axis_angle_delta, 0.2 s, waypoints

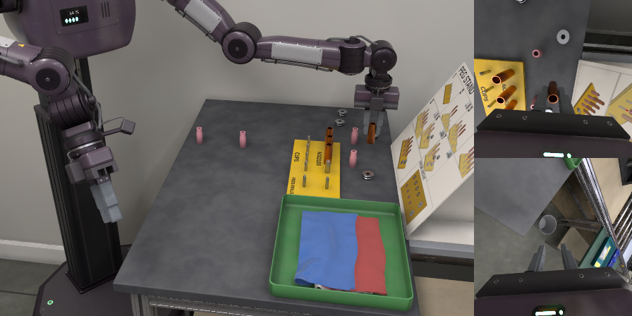R 574 -192 1003, 53 0 -85, 85 0 53, 31. L 545 588 912, 0 0 -100, 75 66 0, 21. Base. Camera 1357 -510 1604, -68 53 -51, 62 79 -1

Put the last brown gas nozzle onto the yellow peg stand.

right position: 0.0 0.0 0.0; rotation: 1.00 0.03 -0.05 0.1
left position: 0.0 0.1 1.7; rotation: -0.58 0.82 -0.01 0.1; gripper: 1.7
base: 0.0 0.0 0.0
